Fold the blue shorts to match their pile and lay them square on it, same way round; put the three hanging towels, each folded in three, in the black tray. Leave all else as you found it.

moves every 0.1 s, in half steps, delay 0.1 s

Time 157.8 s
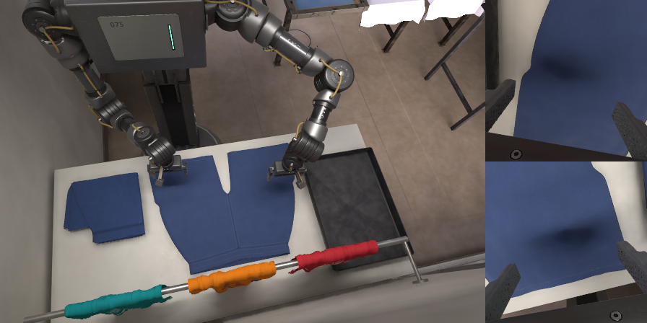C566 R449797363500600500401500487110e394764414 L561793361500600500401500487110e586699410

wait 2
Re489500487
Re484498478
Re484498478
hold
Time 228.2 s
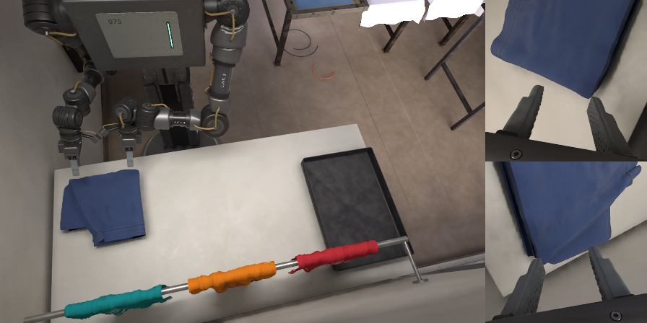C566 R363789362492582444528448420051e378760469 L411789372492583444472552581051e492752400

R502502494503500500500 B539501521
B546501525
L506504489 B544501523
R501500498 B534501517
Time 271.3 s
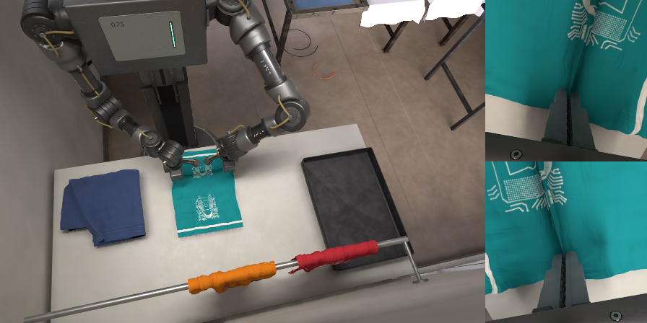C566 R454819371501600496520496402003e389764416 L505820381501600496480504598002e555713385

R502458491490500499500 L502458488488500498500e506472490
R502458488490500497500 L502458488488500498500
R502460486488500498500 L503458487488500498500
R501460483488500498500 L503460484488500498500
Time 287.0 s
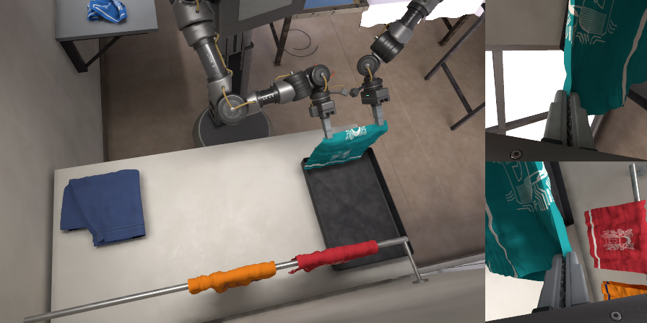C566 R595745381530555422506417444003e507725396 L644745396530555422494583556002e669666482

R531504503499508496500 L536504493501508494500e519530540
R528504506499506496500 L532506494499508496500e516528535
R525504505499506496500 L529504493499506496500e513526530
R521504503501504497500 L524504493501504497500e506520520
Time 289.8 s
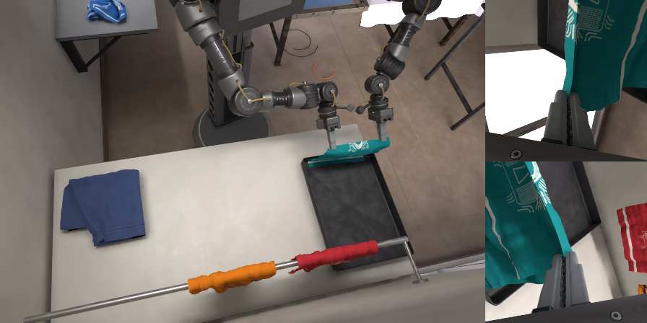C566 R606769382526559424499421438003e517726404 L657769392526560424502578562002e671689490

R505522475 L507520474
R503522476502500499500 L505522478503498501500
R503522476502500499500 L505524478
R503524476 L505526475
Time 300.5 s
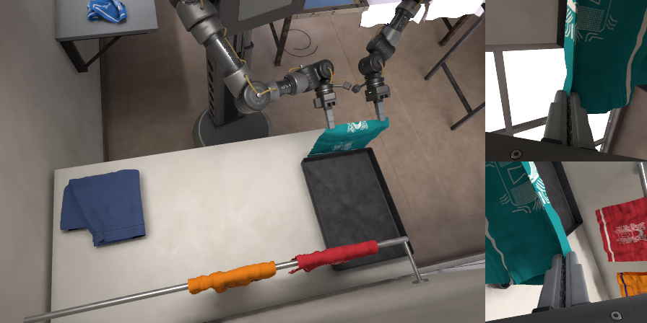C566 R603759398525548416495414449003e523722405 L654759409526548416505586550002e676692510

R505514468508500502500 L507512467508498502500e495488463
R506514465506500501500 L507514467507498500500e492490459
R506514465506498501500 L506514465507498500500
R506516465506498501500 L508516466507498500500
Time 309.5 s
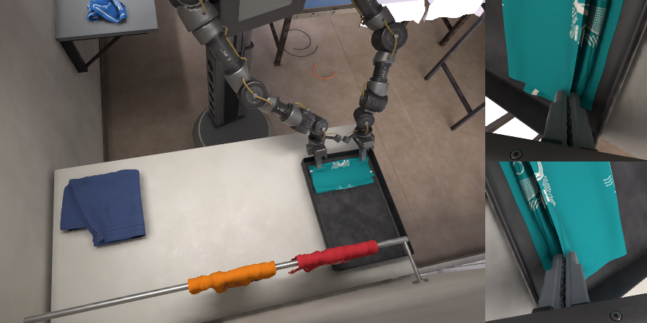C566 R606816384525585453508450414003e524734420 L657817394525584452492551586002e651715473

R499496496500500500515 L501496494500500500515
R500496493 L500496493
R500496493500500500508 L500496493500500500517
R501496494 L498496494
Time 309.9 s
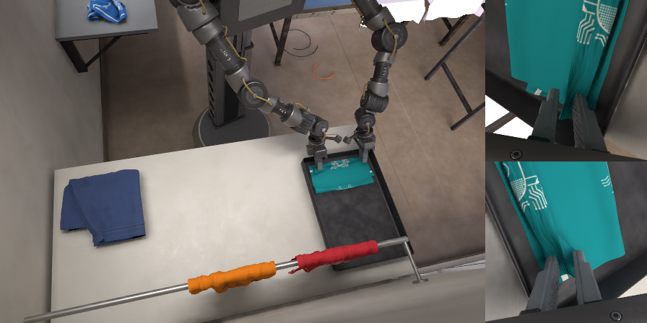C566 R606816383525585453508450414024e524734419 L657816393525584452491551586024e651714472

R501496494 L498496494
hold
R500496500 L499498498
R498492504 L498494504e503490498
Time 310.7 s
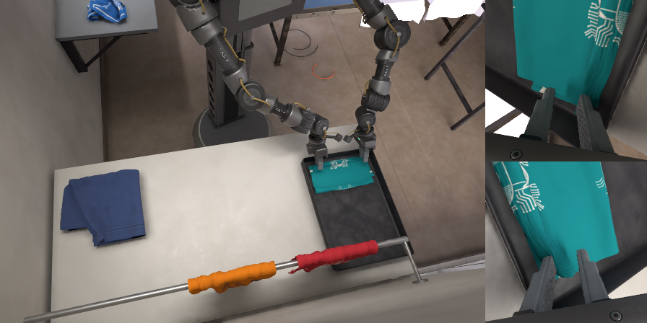C566 R605813383525585453508450414026e522734417 L656813394525584453491551586026e652712472

R493474512500500500503 L493474512
R493470514500500500503 L493470514
R491466515 L491464515500500500503
R490460518 L490460518
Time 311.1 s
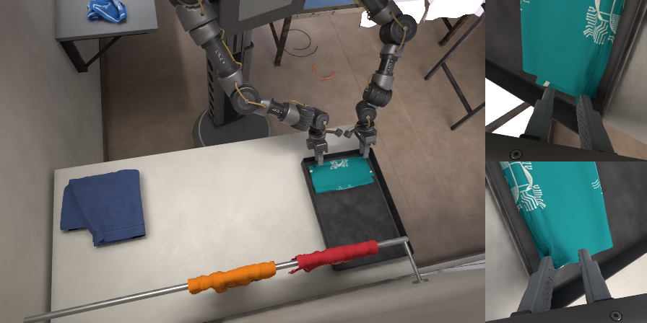C566 R603807386525585453508450414029e518736415 L655807396525584452491551586026e656708475

R489456519 L489458519500500500504
R489456519 L489454519
R490460518500500500503 L489458517
R493468514 L493468514e514474507
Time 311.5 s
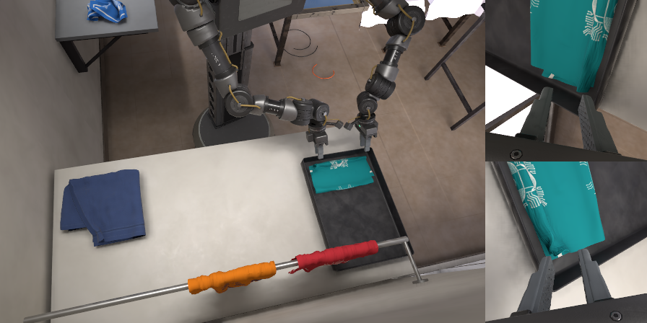C566 R601798390525585453508450414032e513738414 L652798400525584452491551586031e661702479

R494476509 L495476511
R496488505 L496488505
R498496501 L498496501
hold
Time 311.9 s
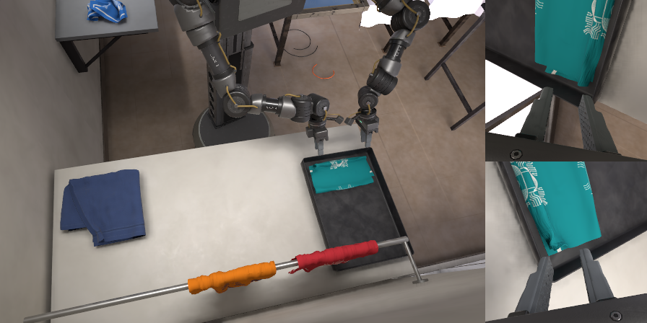C566 R600793392525585453508449414032e511740414 L651793402525584452491551586031e663698480

hold
R501504494500500500495
R504510488503500501490
R506514480
R508518476506498501495
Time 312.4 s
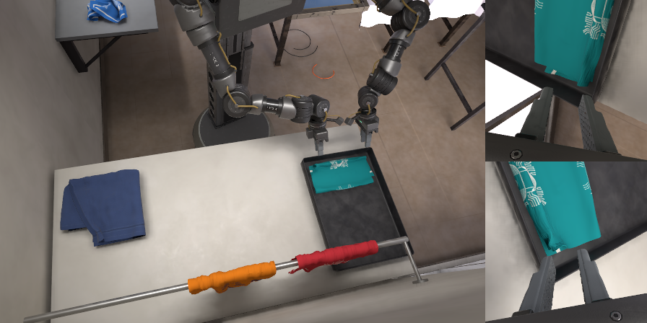C566 R601794391525585453508450414022e512739414 L651793402525584452491551586031e663699480

R508520473506498501500
R509520470506498501494
R509522470506500501500
R508524473507500500497
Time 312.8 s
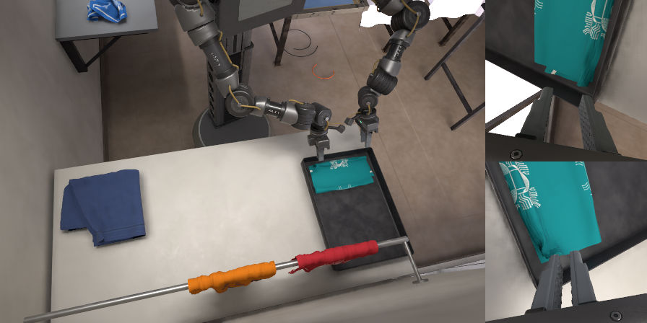C566 R602799385524587457510453412011e515736413 L651794402525584452491551586031e663699480

R508526476507498500500
R506526480506498501495
R505526485506498501500
R502524489506500501500
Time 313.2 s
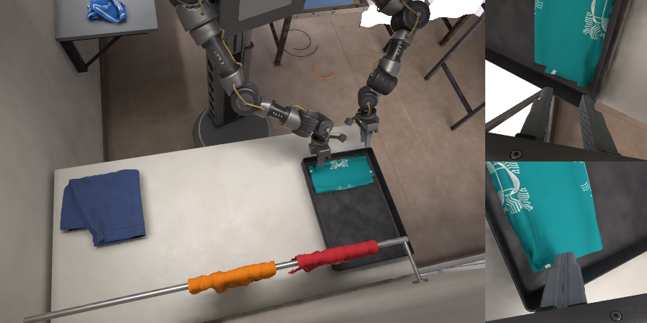C566 R604804380524589461511458410000e519733413 L651794402525584452491551586031e663699480

R501524497
R499526503503500501500
R498528508503498501500
R498528511504498499500
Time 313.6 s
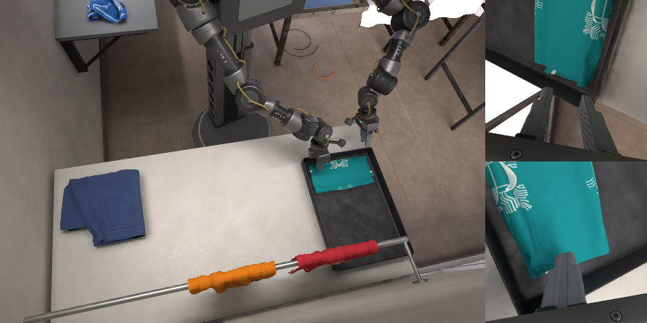C566 R604810378523590464511461409000e523732415 L651794402525584452491551586031e663699480

R494526513
R496524512503500501500
R497520514
R498516516
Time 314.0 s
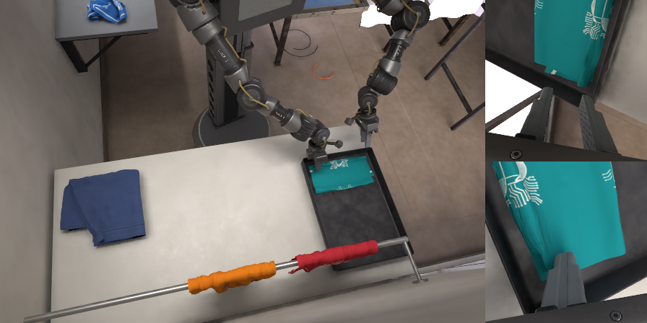C566 R604815381523591466512463408000e524732417 L651793402525584452491551586031e663699480

R498516518
R497514517
R495512515
R497508509
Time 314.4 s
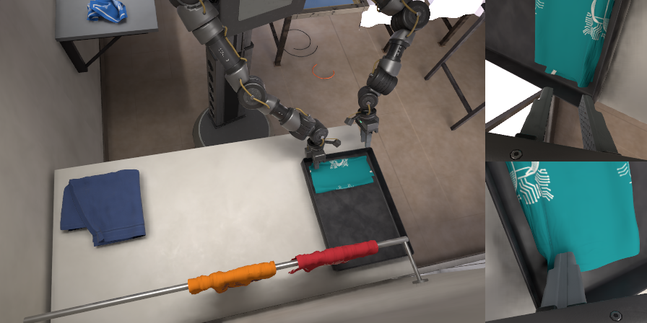C566 R603819384523591467512463408000e524734420 L651794402525584452491551586031e663699480

R499504506
hold
hold
hold
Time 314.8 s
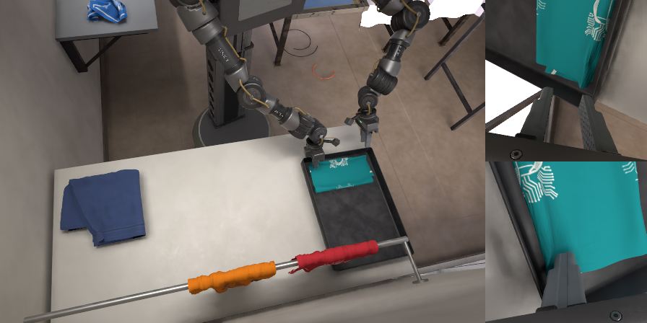C566 R603820386523591466512463408000e524735420 L651794402525584452491551586031e663699480

R500490500 L499498498
R499478498500500500510 L498496497498500501500
R498466497499500498507 L497496495
R498462497499500498508 L497496495498498504500
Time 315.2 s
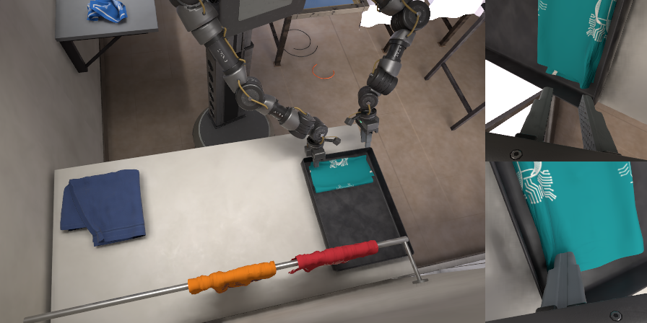C566 R603817385523591466512463408000e523735419 L651793402524584452491551585031e663698480

R498460497499500496500 L496494493498498504500
R497462495 L498494494498498504503
R494464494499500496503 L497494492495498503500
R492466491498500494506e474502479 L497494492495496503500
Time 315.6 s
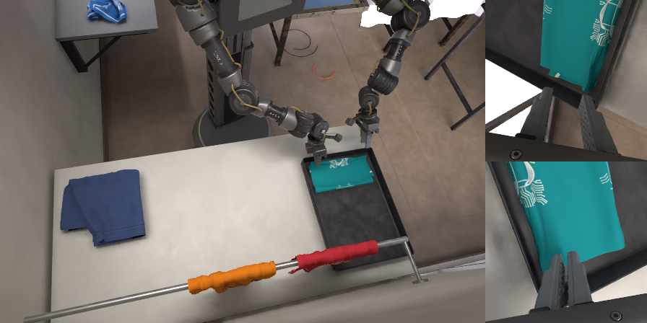C566 R603809385526590466511462408008e517737415 L651792400523584451489553584034e663698480

R487466487500498493500e467504476 L494494492496496505500
R482464480499498491500 L493492490496498505500
R477468477498498489500 L495492489494498506500
R476468475500500488505 L495492489494496506500
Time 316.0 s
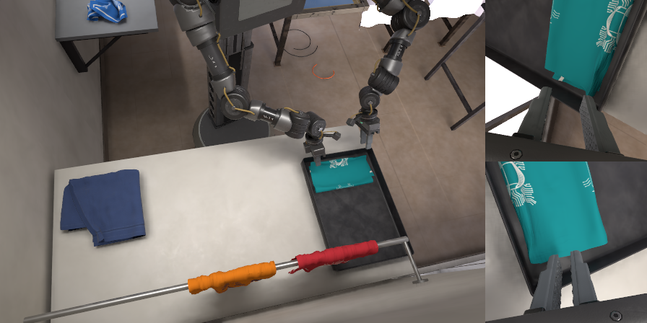C566 R600801382531588465510461409012e510738411 L650791398521583448485555582034e664699481

R475470473498500487500 L493494490494496506500
R474474472498498487503 L490492488493496507500
R471480471497498488500 L486492486493496507500
R471482471498498487500 L482490483492496510503
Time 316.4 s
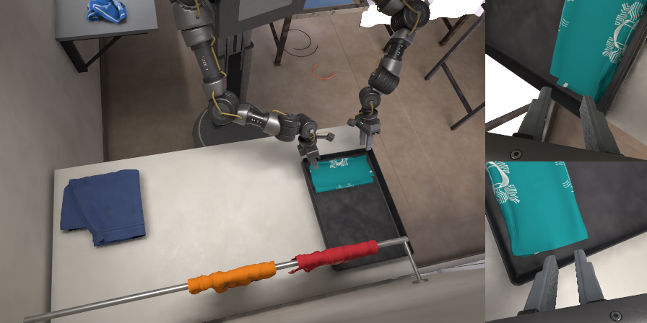C566 R594795376540585465507459409020e500740407 L648789396519582445480558579034e664699481

R471486471498498487500 L476490482491494511500
R473490470498498487504 L476490482491492511500
R471492471497500488500 L472490480489492512500
R469492468498500487500 L471490478489494512500
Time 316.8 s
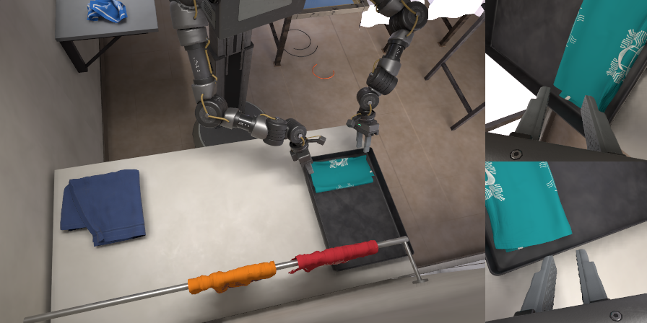C566 R588793370548580464504457410024e489741403 L643787392515579441471561574037e663701481

R465492465498498487500 L468490478487494513500
R464492464497498485503 L466490477487492513500
R463492462496498483500 L464492478487492513500e491512494
R462492460498498482500 L466492477487492513503
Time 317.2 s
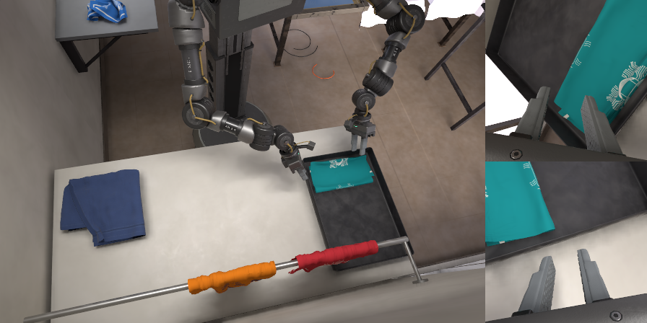C566 R581791362556574463500455411027e479741401 L637785387511575435461564567037e662704481

R462492460499498484500 L466492477488492515500
R462494460497498485504 L465496475488492515500
R461494459496498483500 L467496476487492513500
R460494457498498482500 L467498479487492513500
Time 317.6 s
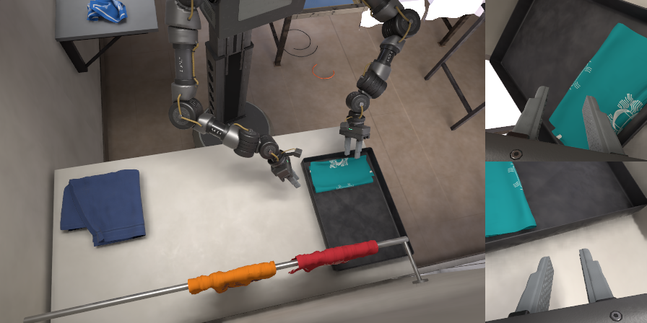C566 R573790354565567463496454411031e468740400 L629784382508570429451565558040e659707479

R458494458498498482500 L464498478486492514500
R461494459496498483503 L462500475487490516500
R459494460497500485500 L461502473485490517500e478526488
R462494460497500485500 L457502471483490518503
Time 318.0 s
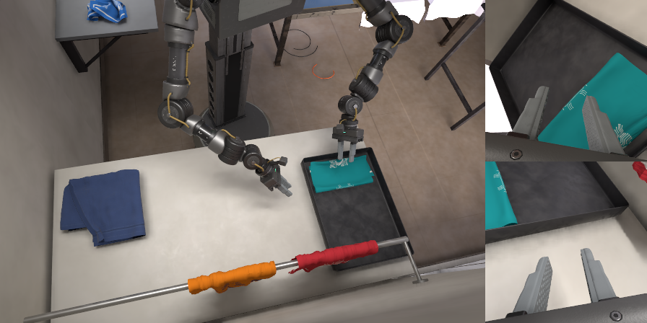C566 R565788345573557462492453412034e459740400 L622784377505563423440564548040e656713478

R463496462497498485500 L454502473483490518500
R463496462497498485504 L452502471483488518500
R464496464498498487500 L452504471483488518500
R466496467498500487500 L450504471483490518500
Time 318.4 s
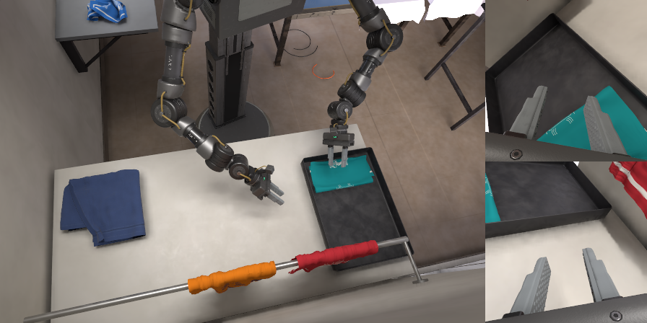C566 R557787337579548462487453413038e453739400 L612785371504554416428560536043e650720476

R469496468498500487500 L451502470483490518500
R471498471498498487503 L455504472483490518500e452534481
R475498473498498489500 L457504475484490515500e453530483
R476496475499500491500 L459504477486490514500e451530484
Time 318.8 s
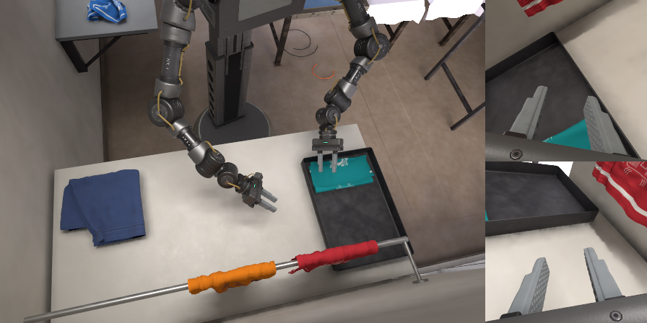C566 R550787330584540463484453413041e451738399 L602786365504545411419553523043e640728473

R478496478499500491500 L462504479487492513500
R481496482497500492504 L469502482489494512503
R486498486498500494500 L477502487491494508500
R491498489 L483500489493496507500
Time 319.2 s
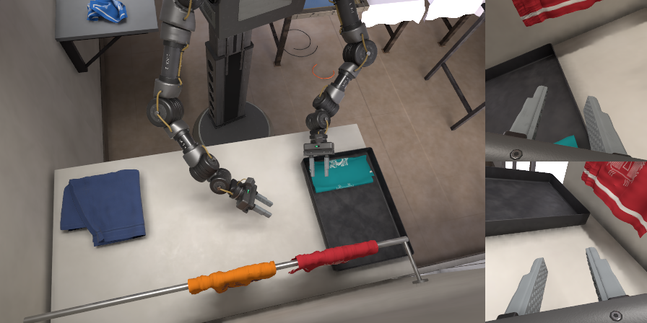C566 R546786326586535462481453414045e450737399 L595786360505537407413547514045e631733470

L492500496
R499500498
hold
hold
L500500500
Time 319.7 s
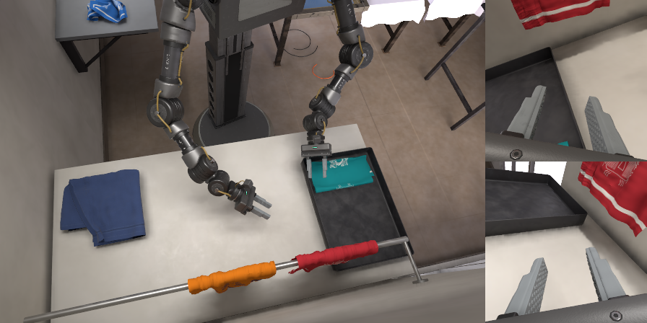C566 R545786325586534462481453414045e451737398 L593786359505535406412545512046e627735469

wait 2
B503500496
B513500485
B527499470
R498506494 L499504491 B540498456
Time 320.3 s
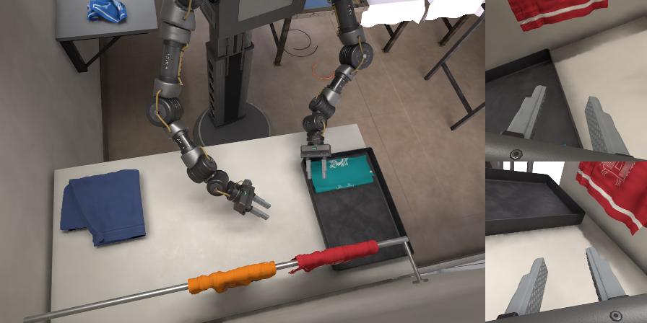C566 R543785323585534461479453414045e450737397 L591786357504535406412546513046e627735466

R497510490 L498508487 B549498445
B557497438
R497502497 B561496433
L497498503 B560496432
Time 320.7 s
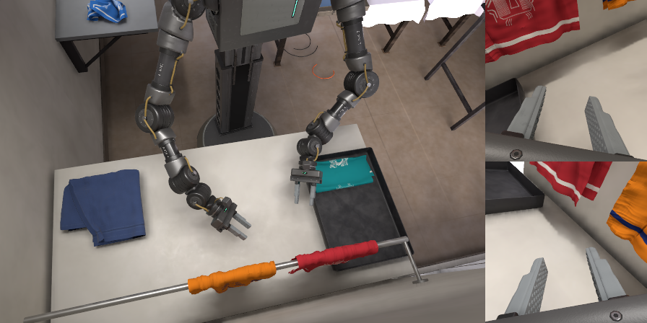C566 R521786302578534448466454418045e440737391 L574787328489535407415545527046e627735430

B556497439
B549497447
R502496504498500499500 B540498455
B528499469
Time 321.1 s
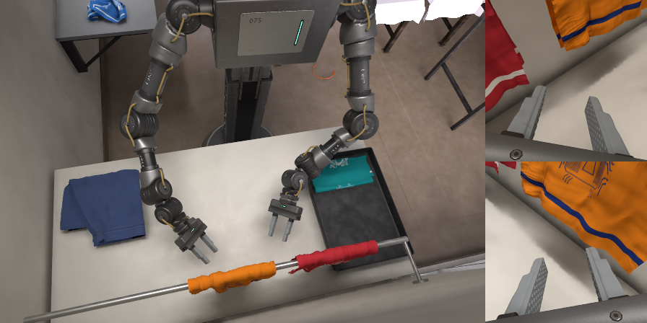C566 R490787282567534434451454426045e429737385 L547787297472535411422545543046e619735389

L503496507 B514499487
R506492506 L507494507
hold
hold
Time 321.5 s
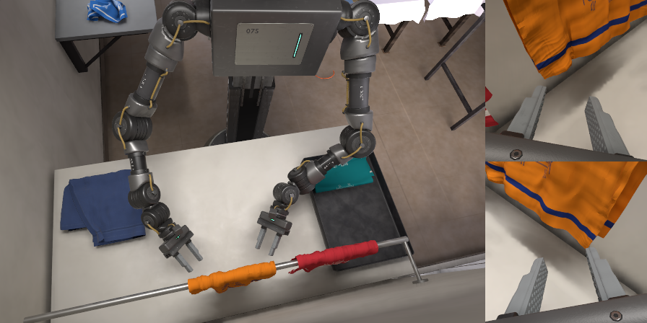C566 R481787277563534430447454429045e425737384 L539787289467535413424545547046e615735376

L498500499
hold
hold
hold
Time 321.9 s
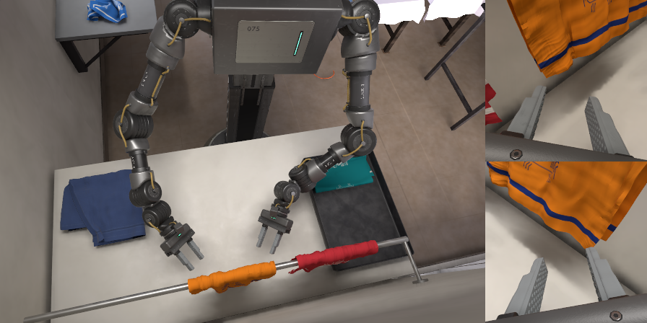C566 R481786278563534430447453429045e425737384 L539786290466535413424545547046e615735376

hold
R500496496 L505494496500500500497 B500500500
R499496487500500500496 L506492487
R496496481 L506490480
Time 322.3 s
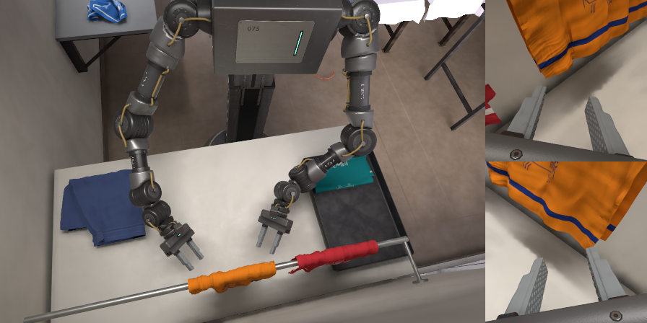C566 R481786278563533430447453429045e425737384 L539786290466535413424545547046e615735376

R497496479500500500495 L508488479500500500497
R498492477 L509484478
R499492478 L511486479
R499492478 L508490479
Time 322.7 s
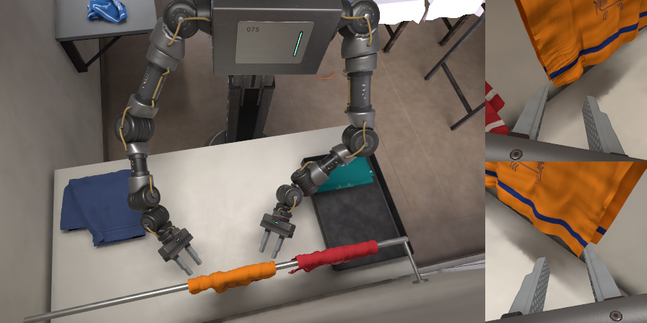C566 R480785273563533430447453429040e428735380 L541783285467535413424545547040e616733375

R499496478 L507494478
R501500479 L502496478
R505502482500500500497 L500498478502500501497
R510502485 L497502482
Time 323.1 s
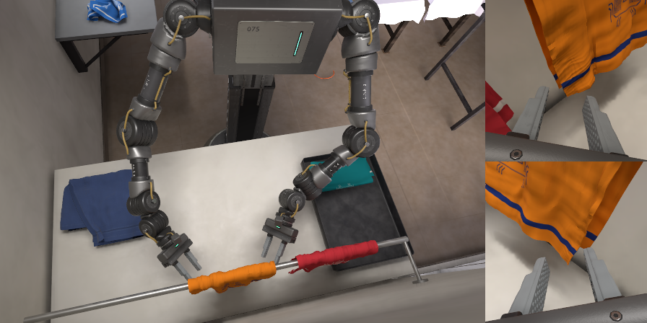C566 R480784269563533430447453429040e431733375 L542782281466535413424545547040e615732373

R512502484 L496502483
R513502487 L495504485500500500497
R513502491 L491504487
R514506497 L489506491
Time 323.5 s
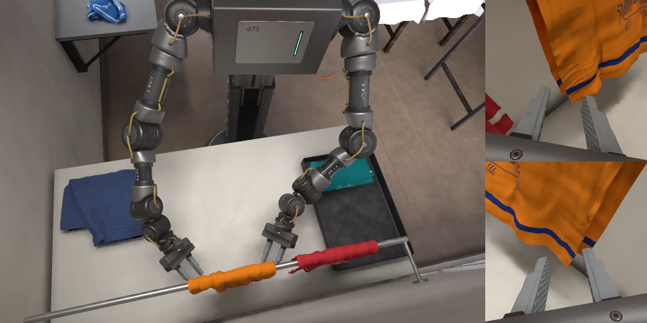C566 R482784266563533430447453430037e436731371 L541782277466535413424545548037e612731372

R514508500 L485506493
R518508502 L483508494
R522510502 L483508494
R522510502 L482510495
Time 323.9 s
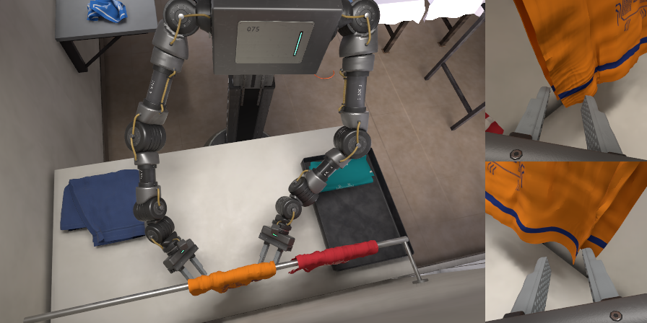C566 R485786265563533430447453430037e438732371 L539784275466535413424545548037e607732372

R519510500 L482510495
R513508501 L483508497
R511506502 L490506496
R506504502 L494502498
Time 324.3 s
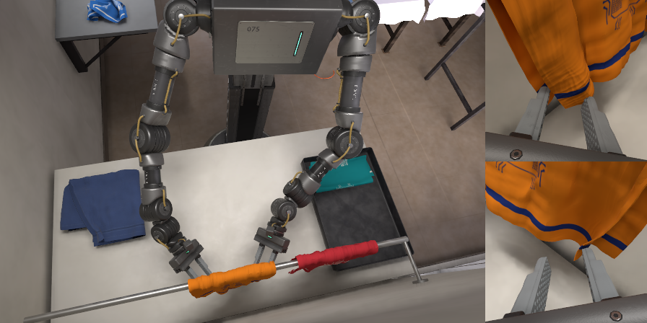C566 R489788265563533430447453430037e441733370 L535786274466535413424545548037e601732372

R504500500
hold
hold
hold
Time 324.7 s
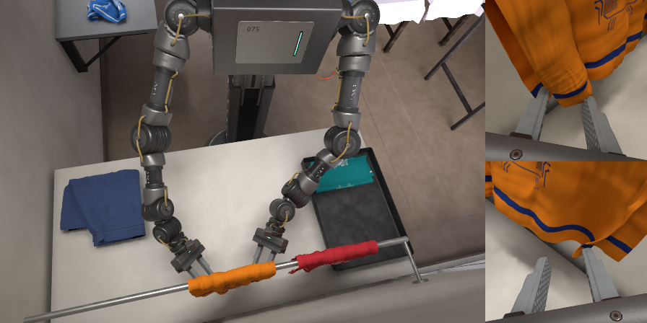C566 R491788265563533430447453430037e442733370 L534786273466536413424545548037e600732372

hold
hold
R494498501500500500503 L500500500500500500503
R488494504500500500504
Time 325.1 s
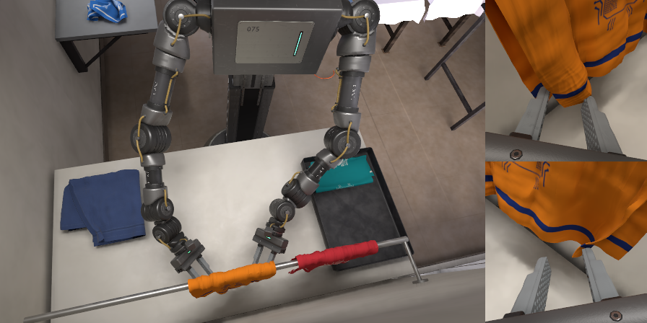C566 R490788265563533430447453430037e442733370 L534786273466536413424545548037e600732372

R482490505
R481490504500500500503
R479490503 L498500499
R480490502
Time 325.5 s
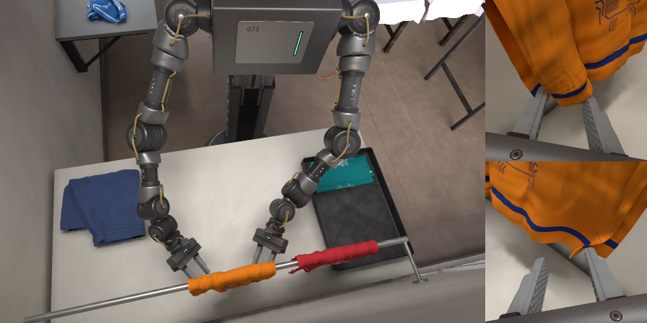C566 R487787266563533430447453430042e439733372 L534786273466536413424545548040e600732372

R484490499 L500502500
R483492497
R483494497
R485494498500500500504 L498500499
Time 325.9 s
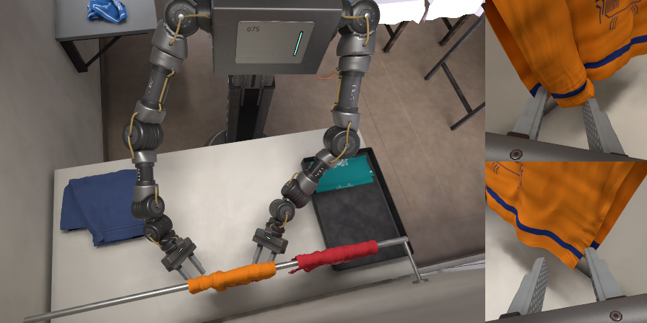C566 R483785266563533430447453430042e436732372 L534787273466536413424545548040e599733372

R489494498
R493496496 L498500499500500500503
R498500496
R503502495
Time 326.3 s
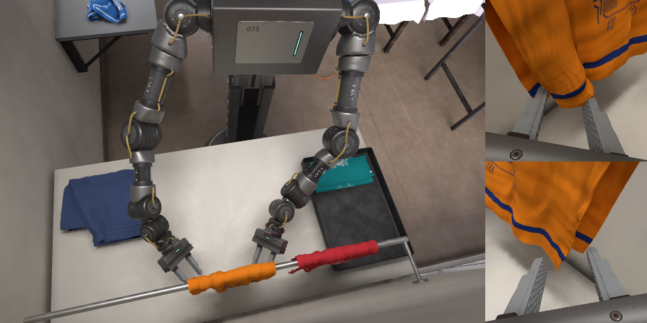C566 R481784265563533430447453430046e435731371 L533787273466536413424545548043e598732372

R506502494 L500500500
R507502493
R506504494
R507504497 L500500500
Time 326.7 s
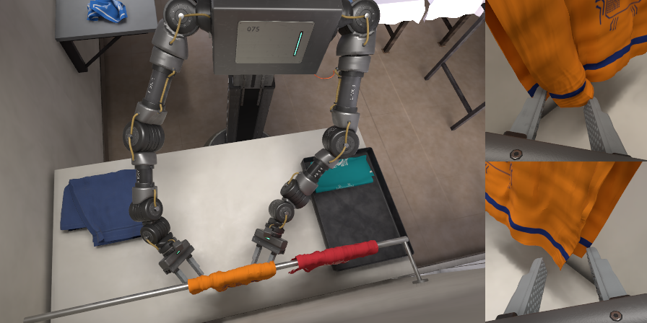C566 R482785264563533430447453430046e437730370 L533787273466536413424545548043e598732372

R510504499
R512504500 L498500499
R513506501
R515508502 L500502500
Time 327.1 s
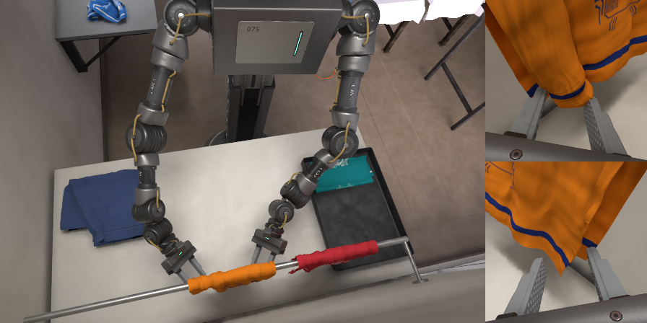C566 R484786264563533430447453430046e439730369 L533787273466536413424545548043e598732372

R517508503
R517508503 L500500500500500500503
R517506503
R515506502 L498500499
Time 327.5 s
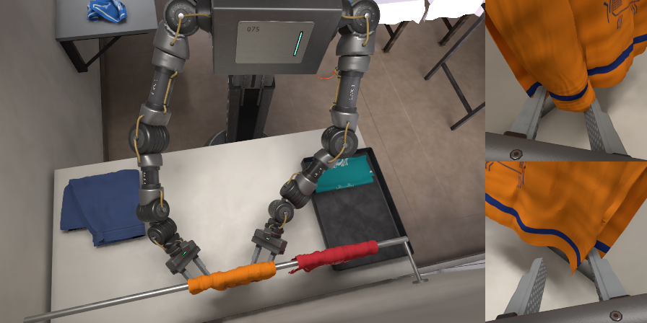C566 R487788264563533430447453430046e441732369 L533787273466536413424545548045e597733372

R512504500
R507502500
R504500500
hold
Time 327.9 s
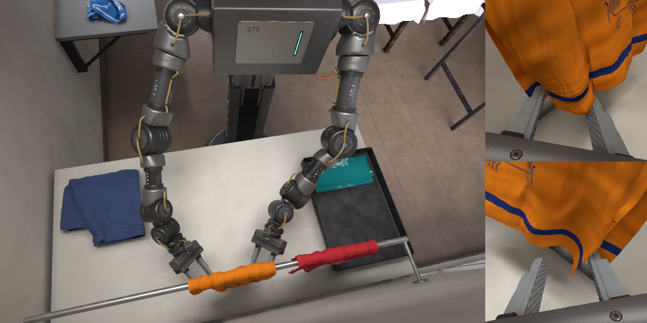C566 R489788264563533430447453430046e443732369 L533787272466536413424545548046e597733372

hold
hold
R499498497500500500491 L501498498500500500491
R498498496500500500481 L505498496500500500490
R498498496 L506498494500500500490
